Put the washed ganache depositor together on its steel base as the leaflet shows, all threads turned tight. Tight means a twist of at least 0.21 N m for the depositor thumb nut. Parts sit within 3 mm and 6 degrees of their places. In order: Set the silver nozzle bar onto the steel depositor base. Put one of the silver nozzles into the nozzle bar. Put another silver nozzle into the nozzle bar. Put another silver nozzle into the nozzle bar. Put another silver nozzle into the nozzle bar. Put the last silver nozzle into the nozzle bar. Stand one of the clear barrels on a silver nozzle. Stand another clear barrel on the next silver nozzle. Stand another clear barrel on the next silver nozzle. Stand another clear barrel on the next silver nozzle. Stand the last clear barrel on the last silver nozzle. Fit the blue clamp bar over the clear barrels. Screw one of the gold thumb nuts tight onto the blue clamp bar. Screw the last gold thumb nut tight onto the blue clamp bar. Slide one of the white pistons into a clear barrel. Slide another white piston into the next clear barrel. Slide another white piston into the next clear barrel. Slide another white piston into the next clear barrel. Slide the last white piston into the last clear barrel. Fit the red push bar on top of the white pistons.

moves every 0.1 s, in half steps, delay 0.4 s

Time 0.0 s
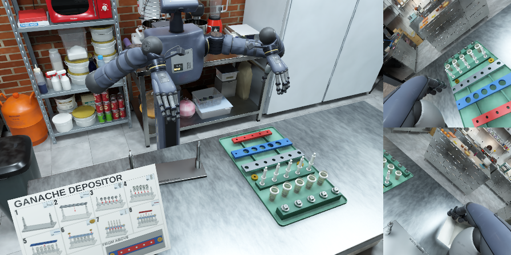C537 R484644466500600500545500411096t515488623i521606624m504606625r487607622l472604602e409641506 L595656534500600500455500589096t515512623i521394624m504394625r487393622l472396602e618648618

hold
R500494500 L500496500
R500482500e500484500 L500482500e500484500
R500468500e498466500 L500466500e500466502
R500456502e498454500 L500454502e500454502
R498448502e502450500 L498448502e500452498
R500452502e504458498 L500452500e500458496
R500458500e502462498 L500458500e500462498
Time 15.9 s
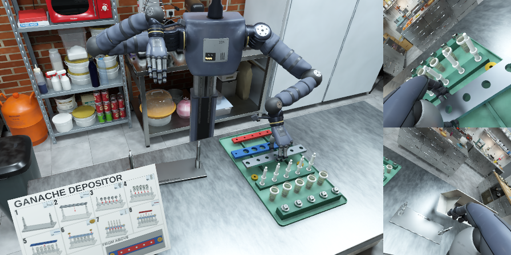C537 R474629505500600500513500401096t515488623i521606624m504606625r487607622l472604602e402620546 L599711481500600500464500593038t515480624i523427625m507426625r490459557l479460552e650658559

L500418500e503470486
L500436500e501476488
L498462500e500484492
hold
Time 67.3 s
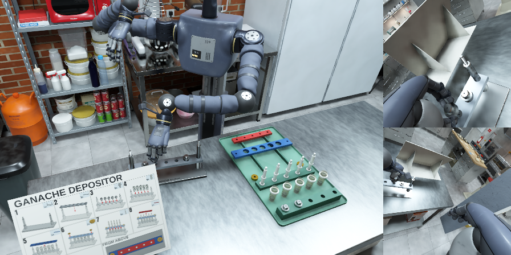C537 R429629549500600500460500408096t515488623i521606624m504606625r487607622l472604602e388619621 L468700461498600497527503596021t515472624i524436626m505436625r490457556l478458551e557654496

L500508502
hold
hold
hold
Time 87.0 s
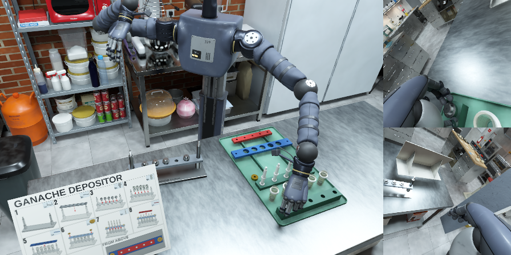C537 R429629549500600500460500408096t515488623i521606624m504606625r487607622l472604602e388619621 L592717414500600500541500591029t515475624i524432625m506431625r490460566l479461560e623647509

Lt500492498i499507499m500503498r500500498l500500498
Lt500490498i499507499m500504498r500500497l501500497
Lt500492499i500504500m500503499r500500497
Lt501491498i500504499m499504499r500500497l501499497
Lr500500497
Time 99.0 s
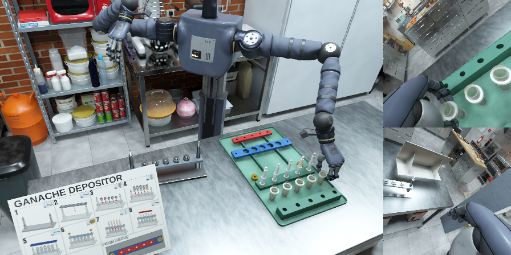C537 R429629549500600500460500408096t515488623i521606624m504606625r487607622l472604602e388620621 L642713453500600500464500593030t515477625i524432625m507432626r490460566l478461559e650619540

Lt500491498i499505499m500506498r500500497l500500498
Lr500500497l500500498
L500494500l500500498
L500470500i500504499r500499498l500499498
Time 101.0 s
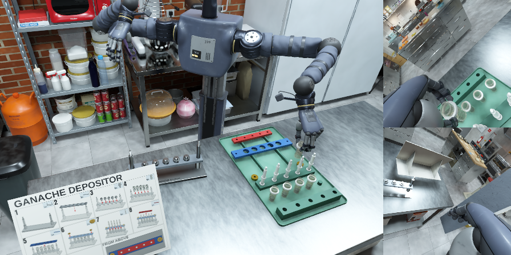C537 R429629549500600500460500408096t515488623i521606624m504606625r487607622l472604602e388620621 L606675454501600500481500598028t515475624i524433625m506432625r490457556l478458551e651616542

L394488505500516500500i499504499
L392488503500516500500t501490498m499506498e443530429
L392490503500516500500e437526431
L392488503500514500500
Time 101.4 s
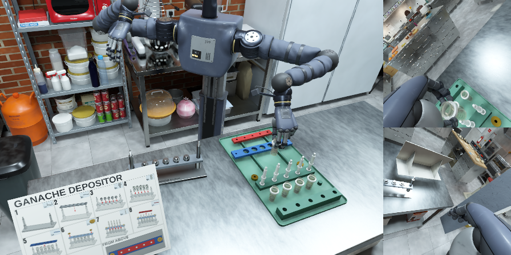C537 R429629549500600500460500408096t515488623i521606624m504606625r487607622l472604602e388620621 L582672455500600500492500600028t515476624i524433625m507432625r490457556l478458551e645624529

L392490505500514502500
L392490505500516502500
L394492505500516500500
L394494505500516500500
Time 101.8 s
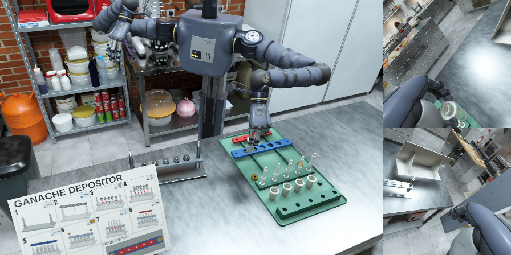C537 R429629549500600500460500408096t515488623i521606624m504606625r487607622l472604602e388620621 L558669455500600500504500600028t514476624i523433625m506432626r490457556l478458551e633632513

L392496503500516500500
L392496503500514500500e410504464
L392496505500514500500e409498470
L392496505498516502500e407498475
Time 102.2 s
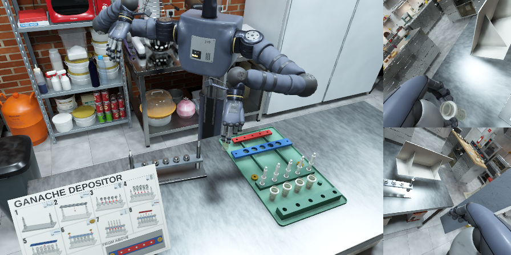C537 R429629549500600500460500408096t515488623i521606624m504606625r487607622l472604602e388620621 L534667456500600500516500599028t514476624i523433625m506432626r490457556l478458551e615637500

L394498505498516502500
L394498505500516502500t501488497i500506498m500507497
L392500505500514500500t502486497
L392500503498514500500m500508498
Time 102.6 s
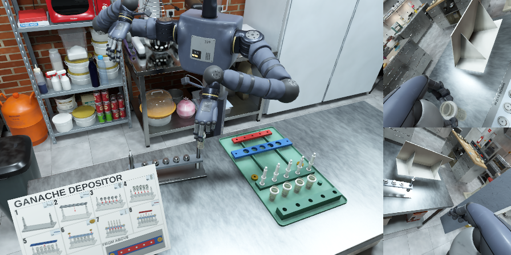C537 R429629549500600500460500408096t515488623i521606624m504606625r487607622l472604602e388619621 L510667457501600501527499596028t514476624i523433625m506432626r490457556l478458551e594639492

L394500503498516502500i499506499
L394506505500516502500e411488510
L402518505500514502500
L430550503498510502500
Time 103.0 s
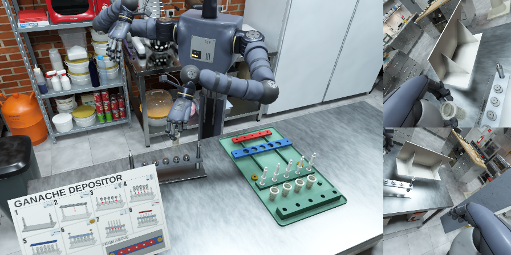C537 R429629549500600500460500408096t515488623i521606624m504606625r487607622l472604602e388620621 L486666458501600501538499592028t514476624i524433625m506432625r490457556l478458551e573638489

L462578500
L486580499500502502500
L500566498
L504538500t500488497i499505498m500506497
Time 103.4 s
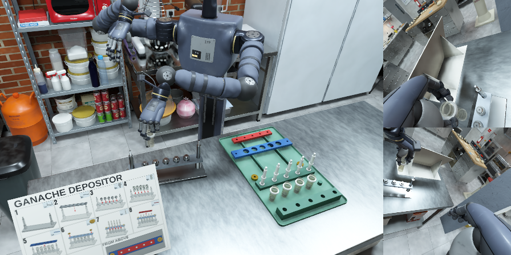C537 R429629549500600500460500408096t515488623i521606624m504606625r487607622l472604602e388620621 L463668459501600501549499587028t515475624i524433625m506432626r490457556l478458551e553637491

Lt500490498i499504499m500505498
hold
hold
L498512500498500498500
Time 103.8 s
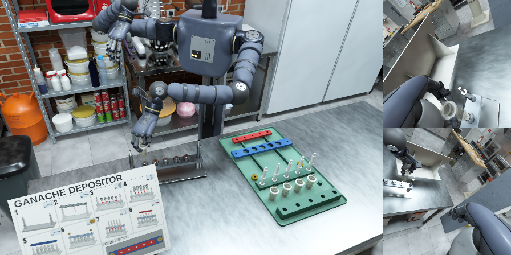C537 R429629549500600500460500408096t515488623i521606624m504606625r487607622l472604602e388620621 L457684459500600500551500586028t515476624i524433625m506432626r490457556l478458551e549644494

L498526500498500496500
L498524502
L500514502
L500510500e500498500
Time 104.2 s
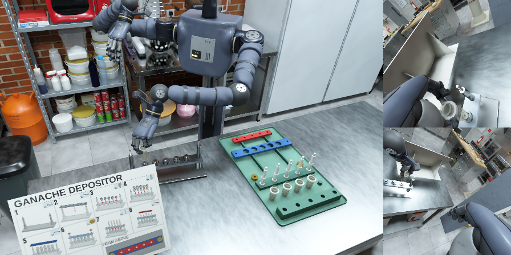C537 R429629549500600500460500408096t515488623i521606624m504606625r487607622l472604602e388620621 L457685459500600500551500586028t515476624i523433625m506432625r490457556l478458551e550645494

L500510500
L502512500
L502514500
hold
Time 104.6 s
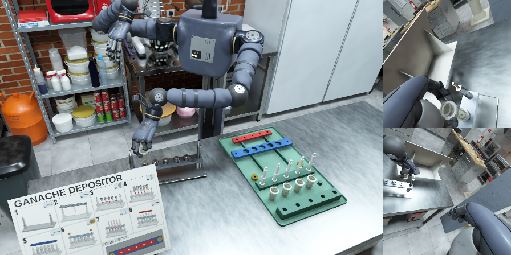C537 R429629549500600500460500408096t515488623i521606624m504606625r487607622l472604602e388620621 L457690459502600499551500586028t515476624i523433625m506432625r490457556l478458551e549647495

L500502500
hold
hold
Lt500495499i500502500m500503499
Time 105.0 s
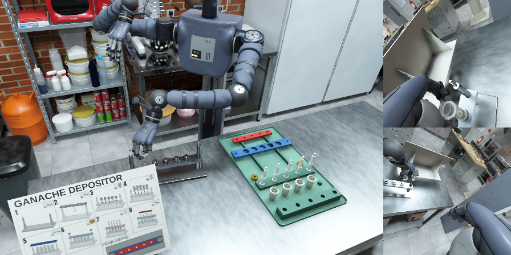C537 R429629549500600500460500408096t515488623i521606624m504606625r487607622l472604602e388619621 L457693459502600499551500586028t515476624i523433625m506432625r490457556l478458551e549648495

Lt501500500i500501500m500501500
Lt500502500i500499500m500499500
Lt500502500i500497500m500497500
Lt500503500i500496500m500496500
Lt500507500i500492500m500492500r500501502l500501501
Lt500506500i500493500r500503503l500501503
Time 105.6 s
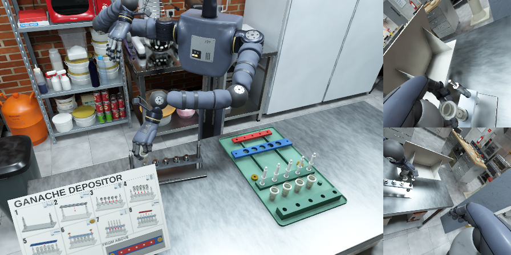C537 R429629549500600500460500408096t515488623i521606624m504606625r487607622l472604602e388619621 L457693459502600499551500586030t515477625i524432625m506432626r490457556l478458551e549648495

Lr500502506
Lr500501504l501502506
Li500499500l500500503
Lr500500502l500500503
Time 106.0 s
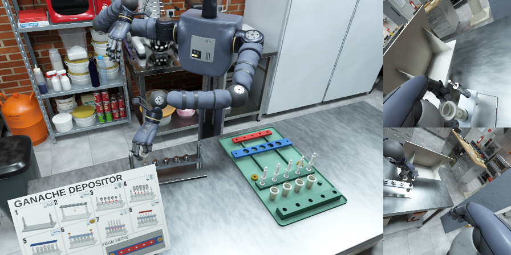C537 R429629549500600500460500408096t515488623i521606624m504606625r487607622l472604602e388619621 L457693459502600499551500586039t515481625i524427625m506427626r490458556l478459551e549648495

L500498500r500500502
L500482500r500500502
L500454500r500500502l501500501
L514434499500498500500r500500502
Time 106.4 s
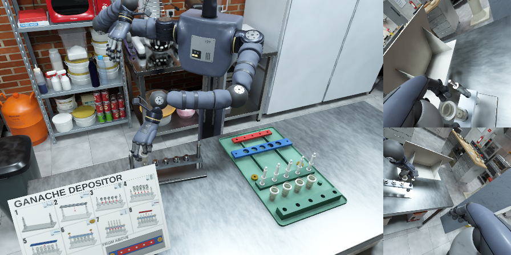C537 R429629549500600500460500408096t515488623i521606624m504606625r487607622l472604602e388619621 L457693459502600499551500586047t515485625i524423625m506422626r490460562l478461557e549648495

L540426498r500500502
L570444497500496500500l500501501e563478477
L594474493500494500500e587492480
L609496491502494500500e599508489
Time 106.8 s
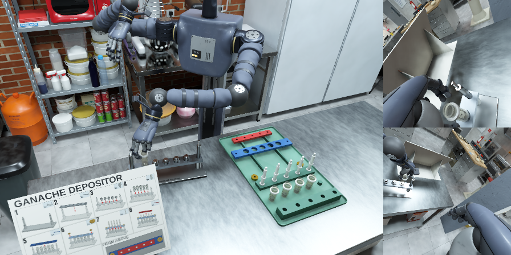C537 R429629549500600500460500408096t515488623i521606624m504606625r487607622l472604602e388619621 L457689459502600499551500586047t515485625i524422625m506422626r490460564l478460558e549646495

L611502491502492500500e602506495
L608502493502492500500
L608502493502494500500
L610502493502494500500
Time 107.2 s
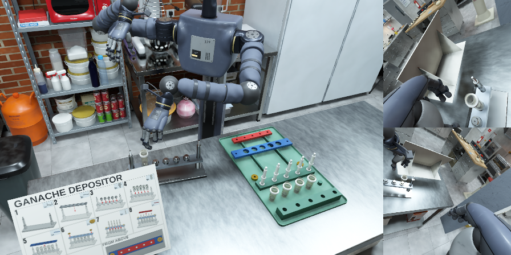C537 R429629549500600500460500408096t515488623i521606624m504606625r487607622l472604602e388620621 L471677458501600498548501588047t515485625i524422625m506422626r490460566l479461559e562642491

L610500493500492500500
L608502493502492500500
L609504491502494500500e597486533
L609506491500494500500e594480539
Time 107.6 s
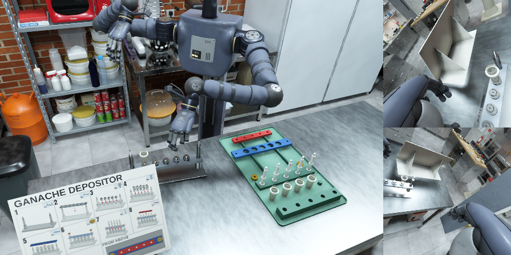C537 R429629549500600500460500408096t515488623i521606624m504606625r487607622l472604602e388620621 L495677456501600499544500590047t515485625i524422625m506422626r490460566l478461560e585643491

L606506493500494498500
L606508493502494500500
L608508493502492500500
L608510493500492500500
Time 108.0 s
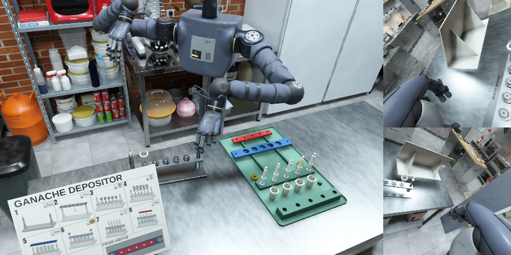C537 R429629549500600500460500408096t515488623i521606624m504606625r487607622l472604602e388620621 L519678455500600500539500592047t515485625i524422625m506422626r490460566l478461560e607642497

L606512493500494500500
L606514493500494500500
L609512491500492500500
L609512491500492500500
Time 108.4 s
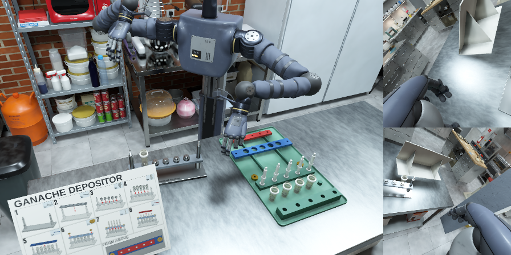C537 R429629549500600500460500408096t515488623i521606624m504606625r487607622l472604602e388620621 L543679453500600500534500594047t515485625i524422625m506422626r490460566l478461560e626638508

L606514493500492500500
L606516493500494498500
L606514493500494498500
L606514493500492500500
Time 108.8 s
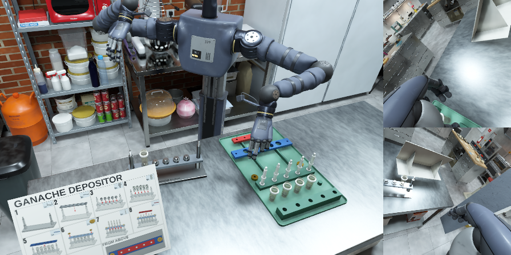C537 R429629549500600500460500408096t515488623i521606624m504606625r487607622l472604602e388620621 L567682452500600500529500596047t515485625i524422625m506422626r490460566l478461560e640630522

L608514493500492500500
L608514493500492500500
L606514493500494500500e511484529
L598524493500494500500
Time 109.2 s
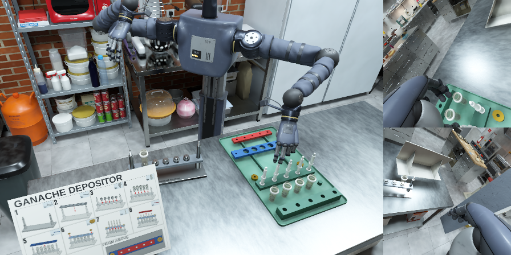C537 R429629549500600500460500408096t515488623i521606624m504606625r487607622l472604602e388619621 L591685450500600500524500597047t515485625i524422625m506422626r490460566l478461560e648621534

L586538494500494500500
L560554497
L526558497500498500500
L504548500
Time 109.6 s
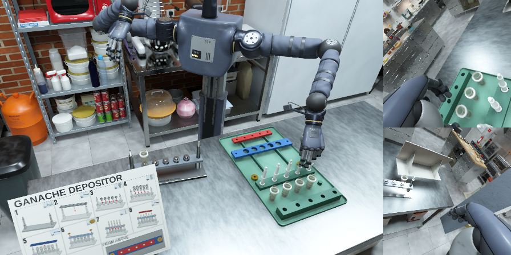C537 R429629549500600500460500408096t515488623i521606624m504606625r487607622l472604602e388619621 L614689448500600500518500598047t515485625i524422625m506422626r490460566l478461560e651615542

hold
hold
hold
L500500500
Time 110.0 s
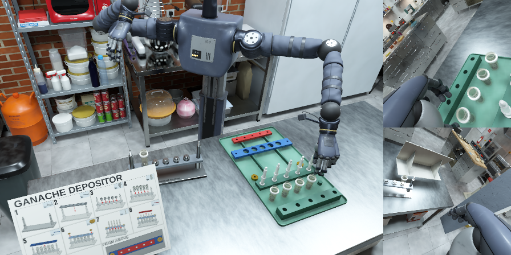C537 R429629549500600500460500408096t515488623i521606624m504606625r487607622l472604602e388619621 L628699447500600500516500599047t515485625i524422625m506422626r490460566l478461560e651616541

L500512498
L500530498
L498540500
L500540500
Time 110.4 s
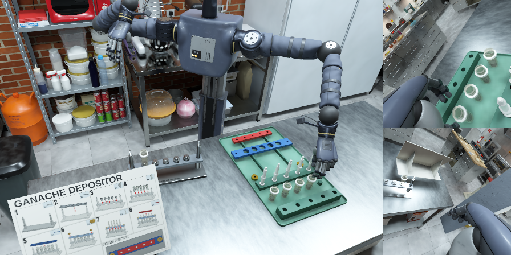C537 R429629549500600500460500408096t515488623i521606624m504606625r487607622l472604602e388619621 L628702448500600500515500599047t515485625i524422625m506422626r490460566l478461560e650617540

L500534500t501497500i500501500m500502500
L500526500t501492499i500504500m500504499r500500499l501500499
L500514500t500497500i500501500m500502500r500499500l501500500
L500506500t500501500i500501500r500500501
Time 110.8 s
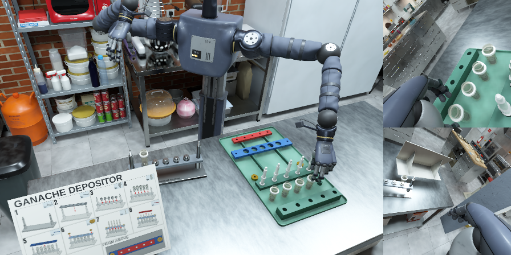C537 R429629549500600500460500408096t515488623i521606624m504606625r487607622l472604602e388619621 L628707447500600500515500599047t515485625i524422625m506422626r490460566l478461560e650619538

Lm500499500r500500501
hold
Lt500495500i500505500m500505500
Lt500495500m500505500
